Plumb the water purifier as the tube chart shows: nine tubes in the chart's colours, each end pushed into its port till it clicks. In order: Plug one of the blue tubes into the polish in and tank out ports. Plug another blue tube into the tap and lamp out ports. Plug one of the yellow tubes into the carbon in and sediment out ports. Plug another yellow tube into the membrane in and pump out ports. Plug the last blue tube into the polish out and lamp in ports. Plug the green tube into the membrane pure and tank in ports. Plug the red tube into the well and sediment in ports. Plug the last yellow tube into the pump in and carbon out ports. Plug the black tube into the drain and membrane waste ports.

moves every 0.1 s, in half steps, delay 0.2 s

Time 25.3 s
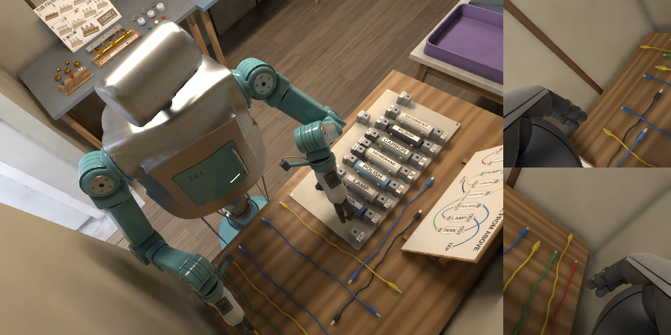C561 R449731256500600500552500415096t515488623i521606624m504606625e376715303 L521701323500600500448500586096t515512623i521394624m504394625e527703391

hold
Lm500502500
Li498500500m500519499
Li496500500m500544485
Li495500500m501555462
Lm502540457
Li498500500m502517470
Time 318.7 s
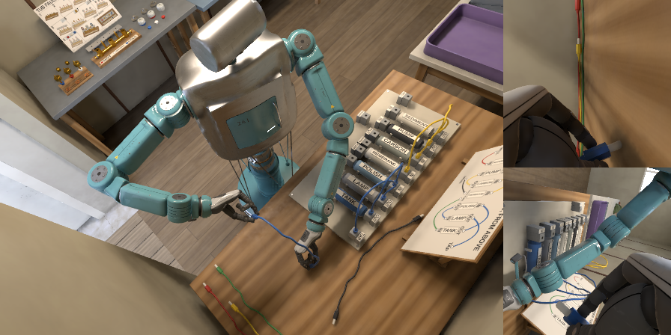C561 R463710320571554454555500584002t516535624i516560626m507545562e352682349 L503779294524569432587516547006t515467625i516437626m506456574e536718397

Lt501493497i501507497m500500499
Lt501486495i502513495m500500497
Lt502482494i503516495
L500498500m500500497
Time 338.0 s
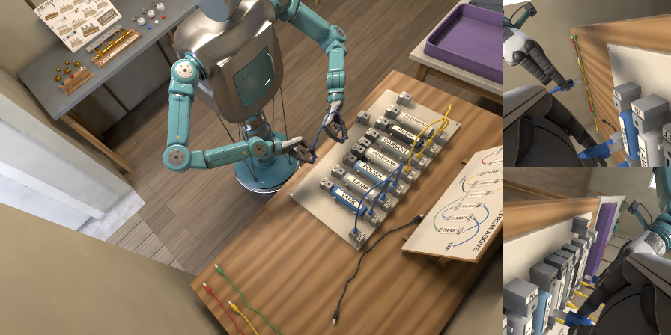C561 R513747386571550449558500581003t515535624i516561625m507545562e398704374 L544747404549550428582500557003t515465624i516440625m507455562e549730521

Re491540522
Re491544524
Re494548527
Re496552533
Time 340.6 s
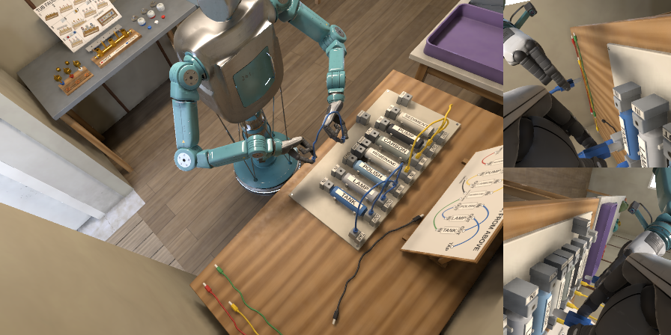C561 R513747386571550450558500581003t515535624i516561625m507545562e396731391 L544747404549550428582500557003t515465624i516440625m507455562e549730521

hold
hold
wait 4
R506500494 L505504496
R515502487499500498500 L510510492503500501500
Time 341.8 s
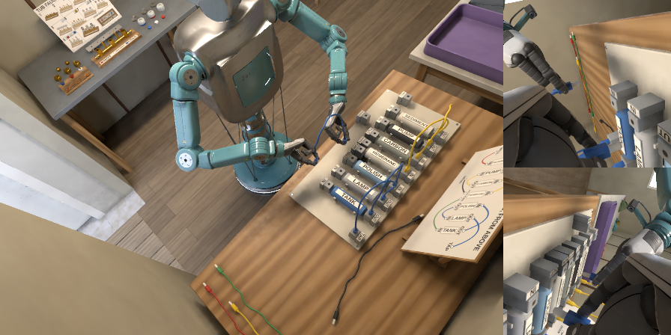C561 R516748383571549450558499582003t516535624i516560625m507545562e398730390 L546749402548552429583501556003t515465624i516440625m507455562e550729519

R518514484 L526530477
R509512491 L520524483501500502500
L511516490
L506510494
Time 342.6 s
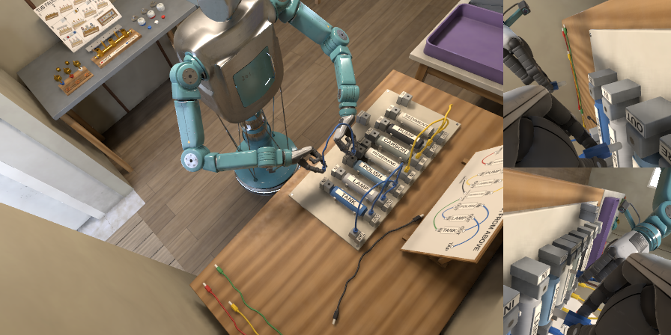C561 R522752377572547450558499582003t515535624i516560625m507545562e404730389 L554759395547556431582502557003t515465624i516440625m507455562e550726512

hold
L499500498
R499500498
hold
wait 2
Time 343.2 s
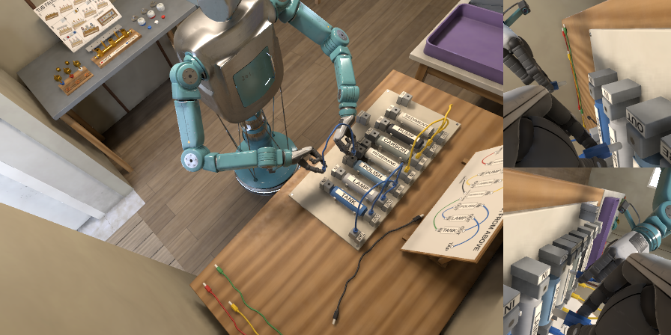C561 R522752377572547450558499582003t515535624i516560625m507545562e404730389 L553759395547556431582502557003t515465624i516440625m507455562e550726511

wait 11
L500508500503500501500
L502514499
L502516499503500501500
L499514498
L497512499
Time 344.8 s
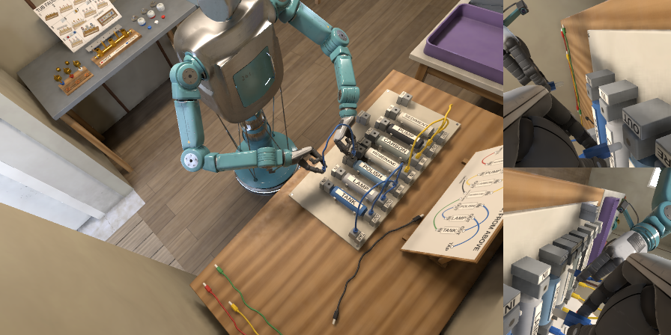C561 R522752377572547450558499582003t515535624i516560625m507545562e404730389 L554761395546557432582502557003t515465624i516440625m507455562e550726511

L498508501
L500504500
hold
L500500500
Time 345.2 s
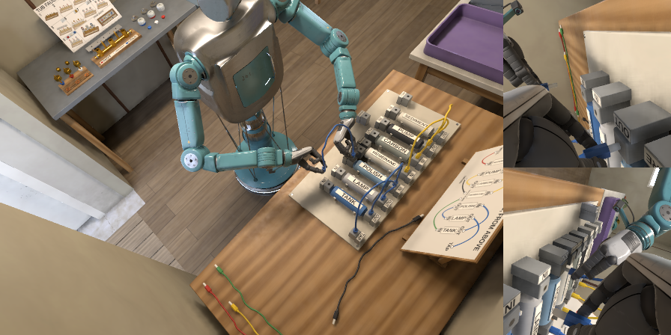C561 R522752377572547450558499582003t515535624i516560625m507545562e404730389 L554763395546557432582502557003t515465624i516440625m507455562e549727511

hold
hold
hold
hold
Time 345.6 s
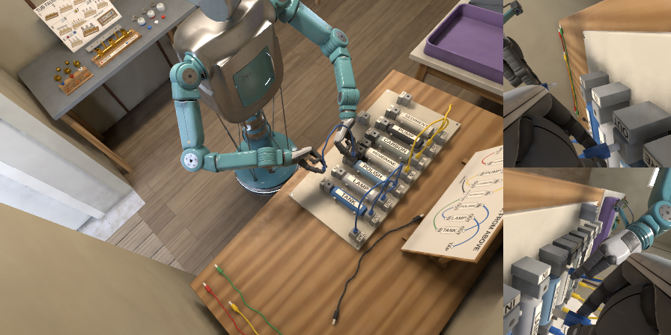C561 R522752377572547450558499582003t515535624i516560625m507545562e404730389 L554763395546557432582502557003t515465624i516440625m507455562e549727511

hold
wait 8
L500506500
L501510502t503484495
L501516504
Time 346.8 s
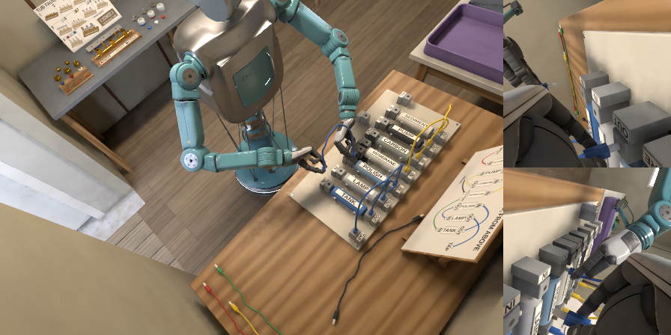C561 R522752377572547450558499582003t515535624i516560625m507545562e404730389 L554763395546557432582502557003t515465624i516440625m507455562e549727511

R500500500 L504518505
hold
L501514504
hold
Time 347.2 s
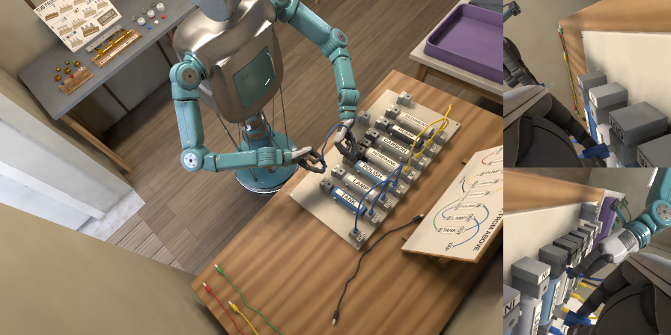C561 R522752377572547450558499582003t515535624i516560625m507545562e404729389 L554765395546557432582502557002t514465624i516440625m507455562e549727511

L501508502
hold
Lt503488496i502512496
L501506502t501496499i501504499
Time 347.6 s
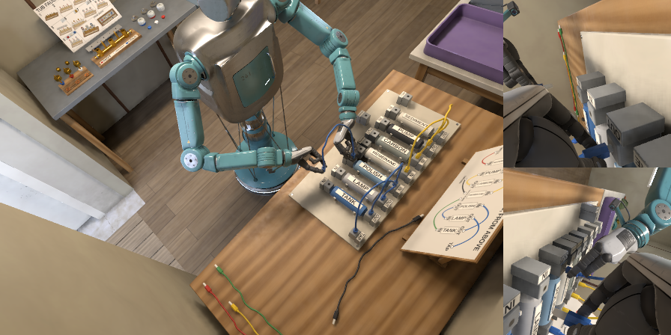C561 R522752377572547450558499582003t515535624i516560625m507545562e404730389 L554765395546557432582502557002t515465624i516440625m507455562e549727511

L500502500t500501500i500499500
L500496500503500501500t500501500i500499500
L499486498505502503500t500502500i500499500
L499474498510502505500t500502500i500498500
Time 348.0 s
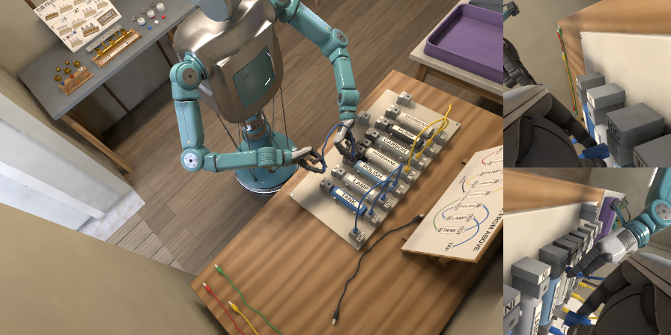C561 R522752377572547450558499582003t515535624i516560625m507545562e404730389 L554765395546557432582502557005t514466624i516438625m507455562e549727511

L497468499515502506500t500502500
L497476499511502503500i500499500
Lt501502500m500501504
hold
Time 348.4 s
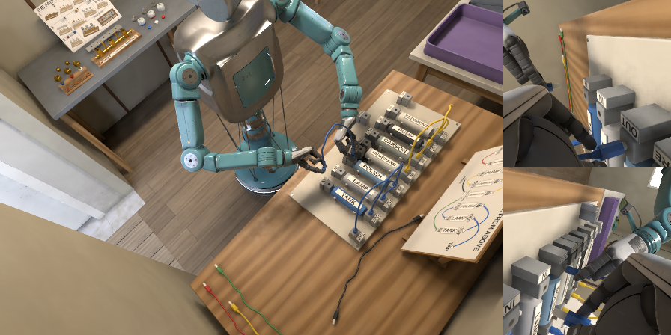C561 R522752377572547450558499582003t515535624i516560625m507545562e404730389 L553760395543564436583500556008t514469624i516437625m506455562e551724509

Lm500501508
Lt500497500i500502500m500500509
Lt500495500i500504500
Lt500495500i500504500
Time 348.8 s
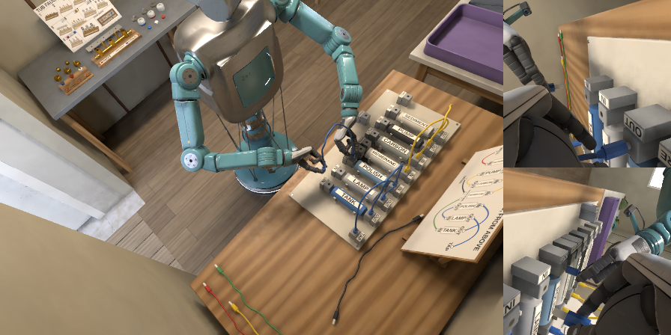C561 R522752377572547450558499582003t515535624i516560625m507545562e404730389 L553760395543564437583499556009t515470624i516436625m507457569e552723508

Lt500495500i500505500
Lt500495500i501505500
Lt500495500i501505500
Lt500501500i501505500
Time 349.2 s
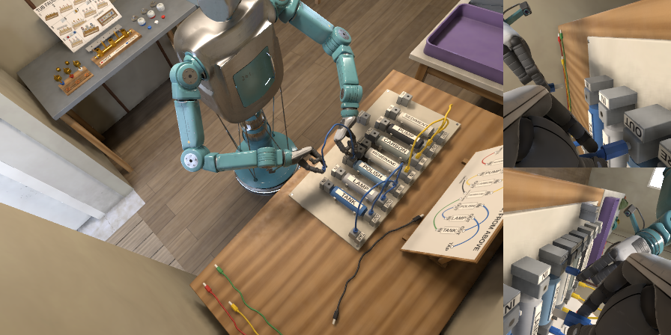C561 R522752377572547450558499582003t515535624i516560625m507545562e404730389 L553760395543564437583499556001t515464625i516442625m507456574e552723508

Lt500497499i500503499
Lt501491497i501508497m500500498
Lt501489497i501508497m500500497
Lm500500497
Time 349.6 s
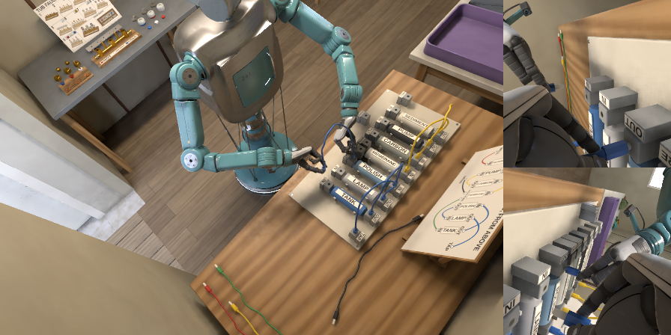C561 R522752377572547450558499582003t515535624i516560625m507545562e404730389 L553760395543564437583499556000t515464625i516445626m507456574e552723508

Rt500516495 Lt501490497m500500497
Li502509497m500500497
L500504500m500500497
L500508500t501490497m500500497
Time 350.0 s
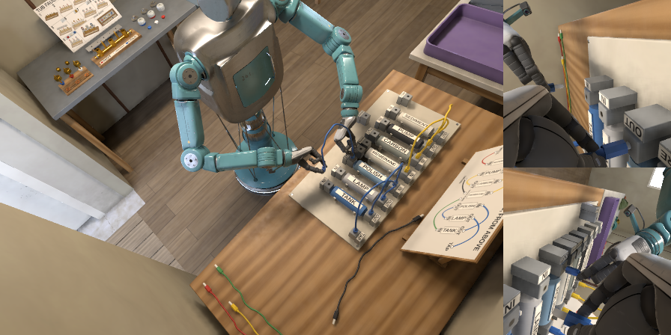C561 R522752377572547450558499582003t515535624i516560625m507545562e404730389 L553760395543564437583499556000t515462625i516444626m507456570e552723508

L501514504i501510497m500500497
R500500500 L502522506t501489496i501511496m500500497
L504526507t501488496m500500497
L504530507m500500497
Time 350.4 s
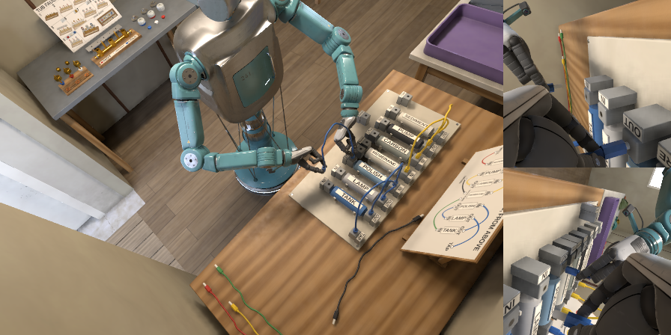C561 R521752377572547450558499582003t514535624i516560625m507545562e404729389 L553760395543564436583500556000t514462624i516444626m507456566e551723508

L505532509i502512496m500499498
L503534509
L505536509
L504532507
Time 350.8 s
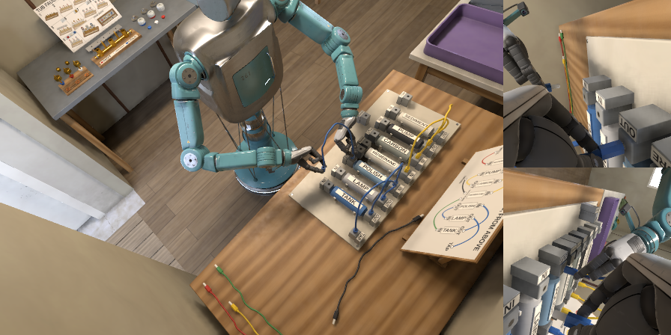C561 R521751377572547450558499582003t514535624i516560625m507545562e404729389 L553762395543563435583501556000t512461624i516443626m507455563e551724509

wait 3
L503528509t504490497
L503526508t504496498i502507497m500500502
Rt503516494 L502520506504500501500t503507500i500496499m500500504
L502516506t503514500i499489499m500501506
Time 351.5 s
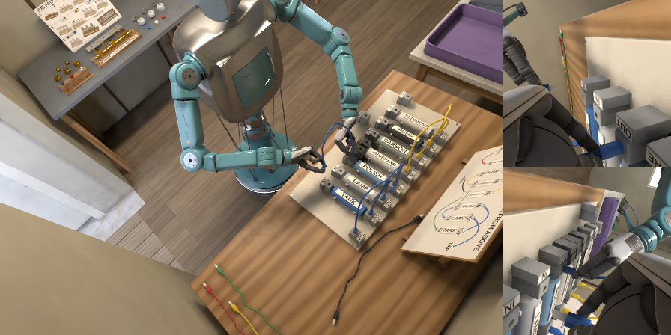C561 R521752377572547450558499582003t514535624i516560625m507545562e404730389 L553763396543563435583501556000t512460624i516442626m507455563e551724509

L497506505502500499500t502515501i499488500m499502508
L495490504t501511501i500492500
R505500503 L489480512t500504500i500497500m500501504
R510502505 L485478524t500501500m500500502
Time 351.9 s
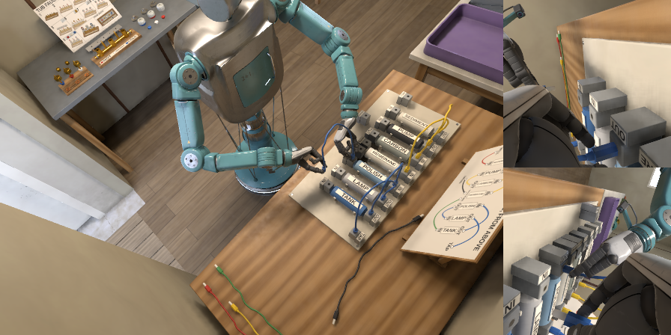C561 R522752377572547450558499582003t515535624i516560625m507545562e404730389 L553764396543563436583500556013t515472624i515433625m507456570e551725510

R521506512 L484474539498500501500i500501500
R530510515502500499500 L485470551e508504554
R542512520 L492466564e510498562
R549512522502500499500 L499462568
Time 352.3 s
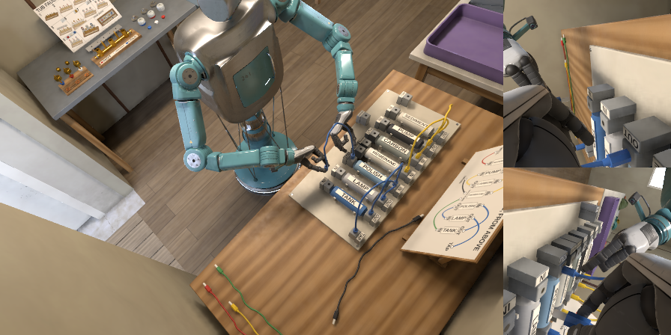C561 R525752378572547450558498582003t515535624i516560625m507545562e406730390 L550758403543563435583501556018t515476624i515430625m506457574e552725516

R549514522503500501500 L513462570
R543518515504500501500 L525466568
R534520506 L532470559
R525520500 L531476549
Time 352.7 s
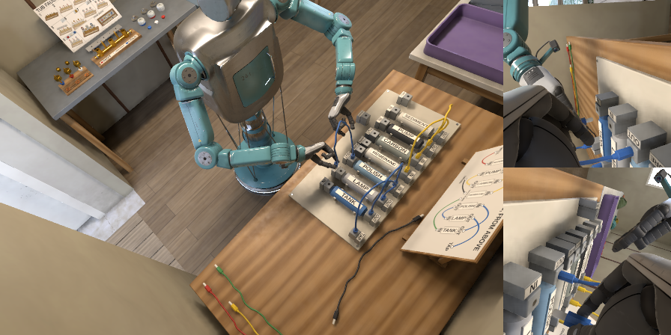C561 R535755383572548451558497582003t515535624i516560625m507545562e416733393 L551750417543562435583501556018t515476624i515430626m506457574e555723530

R513516496 L524482534
R507510496 L517490520
L509496508
hold
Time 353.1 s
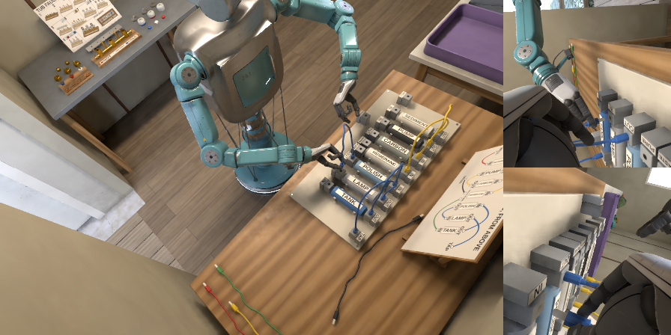C561 R540759383573549451558496582003t515535624i516560625m507545562e421733394 L556746426543563435583501556018t515476624i515430626m506457574e558716541

L501500502
hold
R500502500
R498508501496500499500
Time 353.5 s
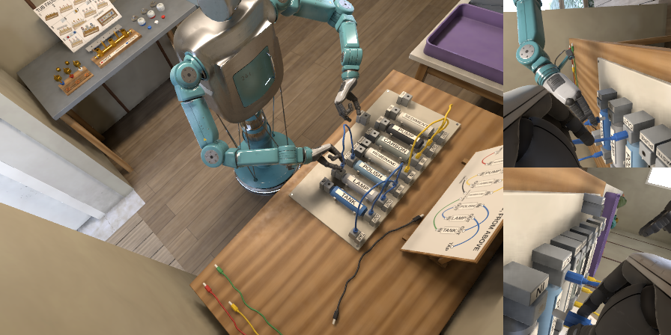C561 R540759382573549451558496582003t515535624i516560625m507545562e422733394 L558745428543563435583501556018t515476624i515430626m506457574e559715542

R498516501493500498500
R498518501e497510509
R498516501
R499512498
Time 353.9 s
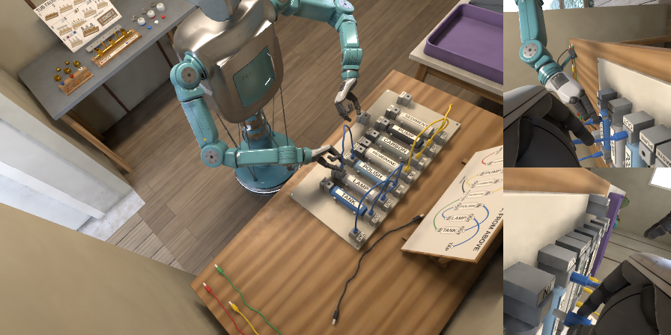C561 R540762382573547450558498582003t515535624i516560625m507545562e421733394 L558745428543563435583501556018t515476624i515430626m506457574e559715542

R500512500
R498512501
R497514499
R497516497
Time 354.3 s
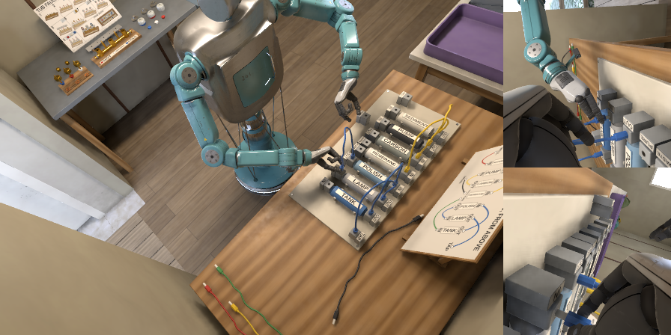C561 R540764382573546450558498582003t515535624i516560625m507545562e421734395 L558745428543563435583501556018t515476624i515430626m506457574e559715542

R497518497
hold
R497510499
hold
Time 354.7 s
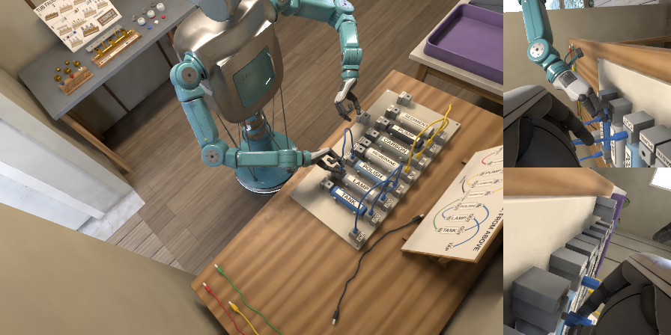C561 R539766382573546450558498582002t514536624i516561625m507545562e421734396 L558745428543563435583501556018t515476624i515430626m506457574e559715542

hold
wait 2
R497506499t502512496i502487495
R497504499t501504499i501495499
R499500498t500499500i500501500
